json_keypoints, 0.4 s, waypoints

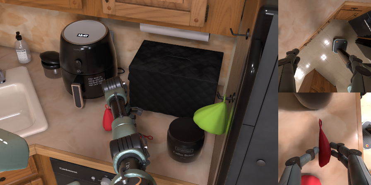R 581 -487 55, -20 -21 -96, -71 70 0, 27, tips 0 -23 145, 12 20 146, -12 22 146. L 324 497 589, 0 0 -100, 0 -100 0, 126, tips 0 75 145, 12 -74 147, -12 -74 147. Camera -225 -90 1027, 68 -36 -64, -47 -88 0
{"right": {"points": [605.7, -461.8, 170.0, 598.0, -503.3, 55.3, 564.5, -470.2, 55.2], "thumb": [0.0, -22.8, 145.2], "index": [11.5, 20.5, 146.1], "middle": [-11.5, 22.3, 145.7]}, "left": {"points": [323.6, 497.1, 709.3, 323.5, 424.0, 589.4, 323.6, 570.1, 589.3], "thumb": [0.0, 75.1, 145.4], "index": [11.5, -74.1, 146.5], "middle": [-11.5, -74.1, 146.5]}}

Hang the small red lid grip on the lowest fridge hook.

{"right": {"points": [609.7, -462.0, 189.4, 596.2, -509.6, 78.9, 574.6, -487.4, 76.4], "thumb": [0.0, -15.5, 143.0], "index": [11.5, 14.8, 144.5], "middle": [-11.5, 16.8, 144.3]}, "left": {"points": [323.6, 497.0, 709.2, 323.6, 423.9, 589.3, 323.7, 570.0, 589.2]}}
